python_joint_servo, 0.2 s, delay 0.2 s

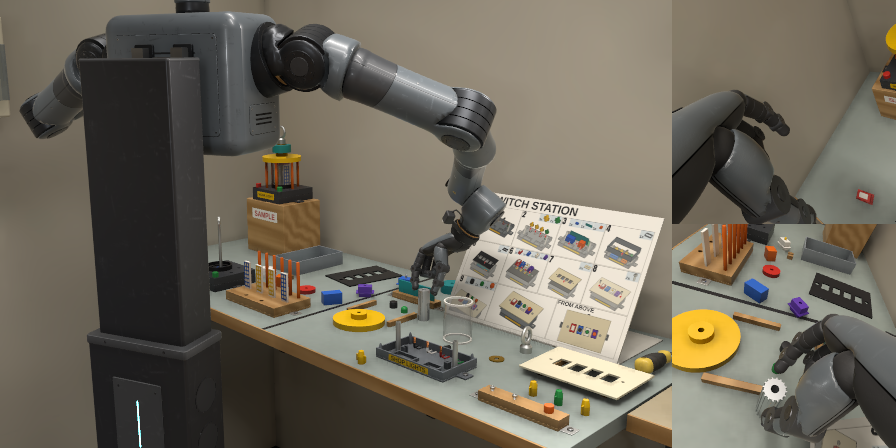R joints 18 69 -47 88 113 -51 -54, 419 -334 77, -33 13 -94, 56 82 -8, 23, tips 17 19 124, 26 74 125, 6 44 75, -13 40 67. L joints 14 63 -1 129 38 -105 68, 512 384 440, 1 -1 -100, -78 -63 0, 52, tips 17 0 123, 28 -93 125, 6 -44 75, -13 -40 66. Torso joints 894. Base. Camera -1152 -834 581, 89 41 -21, 42 -91 -1
right.servo_j([0.305, 1.212, -0.827, 1.542, 1.975, -0.897, -0.935])
right.gripper.move(0.023)
right.move_thumb(0.017, 0.019, 0.124)
right.move_index(0.026, 0.074, 0.125)
right.move_middle(0.006, 0.044, 0.075)
right.move_ring(-0.013, 0.040, 0.067)
left.servo_j([0.238, 1.095, -0.019, 2.245, 0.666, -1.841, 1.191])
left.gripper.move(0.052)
left.move_thumb(0.017, 0.000, 0.123)
left.move_index(0.028, -0.093, 0.125)
left.move_middle(0.006, -0.044, 0.075)
left.move_ring(-0.013, -0.040, 0.066)
torso.move(0.894)
base.move(0.000, 0.000, 0.000)

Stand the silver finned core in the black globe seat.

right.servo_j([0.307, 1.183, -0.833, 1.509, 1.965, -0.894, -0.952])
right.gripper.move(0.022)
right.move_thumb(0.017, 0.021, 0.124)
right.move_index(0.026, 0.071, 0.125)
right.move_ring(-0.013, 0.040, 0.066)
left.move_ring(-0.013, -0.041, 0.066)
